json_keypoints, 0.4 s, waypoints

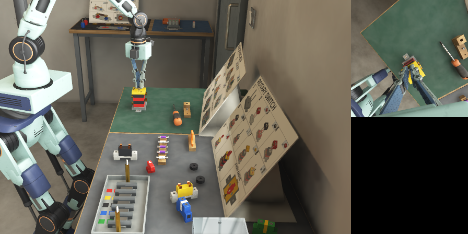R 384 242 102, 0 0 -100, 100 -4 0, 8. Base. Camera 956 -1118 681, -25 86 -45, 96 30 2
{"arm": {"points": [384.6, 241.3, 221.8, 370.7, 242.3, 101.8, 398.3, 241.3, 101.8]}, "base": [0.0, 0.0, 0.000]}

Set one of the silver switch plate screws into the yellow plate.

{"arm": {"points": [384.8, 241.5, 220.0, 364.7, 242.9, 100.0, 404.5, 240.9, 99.9]}}
